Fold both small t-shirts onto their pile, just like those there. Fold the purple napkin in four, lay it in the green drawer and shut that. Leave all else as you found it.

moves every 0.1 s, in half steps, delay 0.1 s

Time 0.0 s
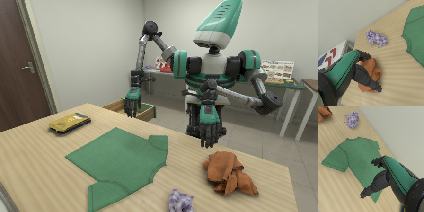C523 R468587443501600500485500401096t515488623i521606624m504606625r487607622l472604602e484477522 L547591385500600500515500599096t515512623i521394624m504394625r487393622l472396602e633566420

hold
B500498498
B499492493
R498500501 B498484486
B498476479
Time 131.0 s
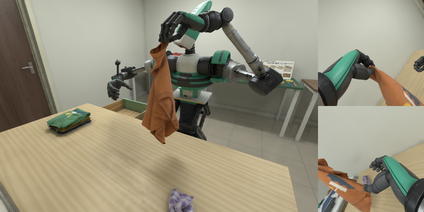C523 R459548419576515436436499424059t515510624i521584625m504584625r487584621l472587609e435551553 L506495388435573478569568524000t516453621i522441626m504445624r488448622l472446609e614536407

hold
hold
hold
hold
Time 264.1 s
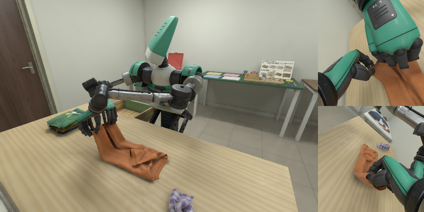C523 R439591422507600495580492441000t516544622i521559626m504555625r487551622l472553610e394572514 L425592397505600498593495464001t517457622i522441626m505442625r487448622l472446609e523553409

R538476481502500503500 L535478480501500502500
R541478479502500503500 L539480480501500502500
R545480477502500503500 L545482477501500502500
R548484475503500505500 L550486474502500503500
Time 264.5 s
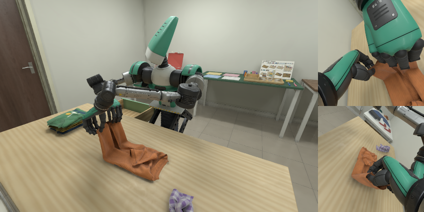C523 R447587418504600497581495441000t516544622i521559626m504555625r487551622l472553610e396569506 L433587392503600498593496464001t517457622i522441626m505442625r487448622l472446609e531551406

R552488473503500505500e521482452 L552488473502500503500
R555488471502500503500e524480452 L555490471502500503500
R559490469502500503500 L557490470503500505500
R561494470503500505500 L559494469503500505500
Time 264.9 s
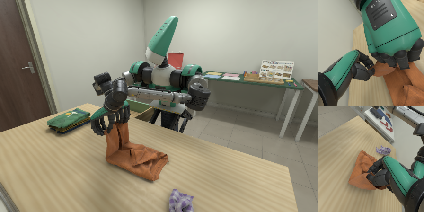C523 R458584412500600500581499441000t516544622i521559626m504555625r487551622l472553610e401566495 L445585386500600499593500464001t517457622i522441626m505442625r487448622l472446609e541552403

R561498470503500505500 L560498468502500503500
R560506468503500505500 L559506467502500503500
R562512467503500505500 L560514468503500505500e552508498
R563520469502500503500 L562520467503500505500
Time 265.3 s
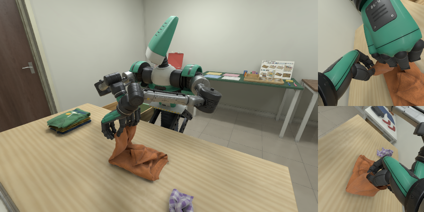C523 R471585405496600503581505441000t516544622i521558626m504555625r487551622l472553610e409563484 L458585379496600501593504464001t517457622i522441626m505442625r487448622l472446609e553555402

R561524470502500503500 L560524468503500505500
R555528471502500503500 L555528471503500505500
R552530473503500505500 L552530473503500505500
R549534477e541494470 L548534475502500503500
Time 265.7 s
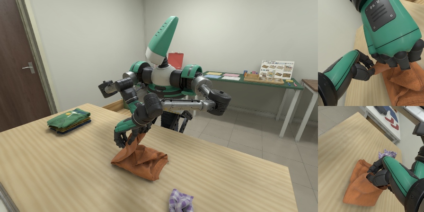C523 R484590398493600505581509441000t516544622i521558626m504555625r487551622l472553610e419563475 L470591373492600503593509464001t517457622i522441626m505442625r487448622l472446609e564558403

R547536478502500503500e539498476 L545536477502500503500
R539536480502500503500 L539538480502500503500
R536536482502500503500 L533538481502500503500
R531536485e529498486 L528534484502500503500
